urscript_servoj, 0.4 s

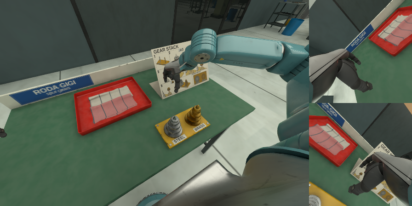R joints 102 73 -87 127 -116 73 -122, 480 -299 202, -1 0 -100, 100 -1 -1, 48, tips 15 4 125, 15 89 126, 6 43 74. L joints 94 73 -77 127 63 -75 56, 482 300 202, 0 0 -100, -100 0 0, 47, tips 15 -4 125, 15 -89 125, 7 -43 74. Torso joints 270. Base. Camera 153 -38 524, 60 -32 -73, -48 -88 0
servoj([1.7811, 1.2768, -1.5187, 2.2158, -2.0280, 1.2796, -2.1338]) # right
rq_move(129) # right
set_thumb([0.015, 0.004, 0.125]) # right
set_index([0.015, 0.089, 0.126]) # right
set_middle([0.006, 0.043, 0.074]) # right
servoj([1.6324, 1.2769, -1.3516, 2.2124, 1.1026, -1.3075, 0.9748]) # left
rq_move(130) # left
set_thumb([0.015, -0.004, 0.125]) # left
set_index([0.015, -0.089, 0.125]) # left
set_middle([0.007, -0.043, 0.074]) # left
set_torso([0.270])
set_base([0.000, 0.000, 0.0000])

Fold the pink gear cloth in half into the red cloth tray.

halt
